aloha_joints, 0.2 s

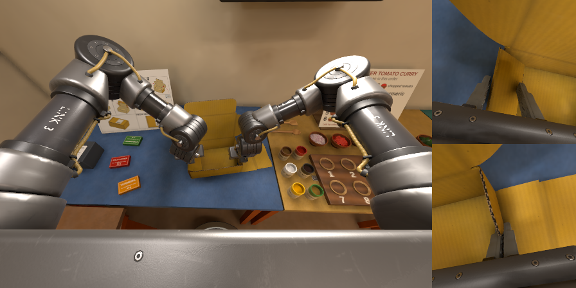R joints 92 11 -125 112 -57 -31 0, 482 -105 17, 34 4 -94, 13 -99 0, 3. L joints 98 2 -126 121 -70 -33 37, 465 109 60, 45 6 -89, 14 -99 1, 48. Torso joints 739. Base. Head 0 54. Camera 119 0 625, 58 0 -81, 0 -100 0
[1.704, 0.038, -2.208, 2.111, -1.222, -0.582, 0.644, 0.44, 1.603, 0.188, -2.182, 1.959, -0.993, -0.536, 0.001, 0.02, 0.739, 0.000, 0.000, 0.000, 0.001, 0.951]

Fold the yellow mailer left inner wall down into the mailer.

[1.672, 0.050, -2.248, 2.084, -1.181, -0.619, 0.602, 0.43, 1.581, 0.188, -2.189, 1.928, -0.972, -0.543, -0.030, 0.00, 0.738, 0.000, 0.000, 0.000, 0.002, 0.951]
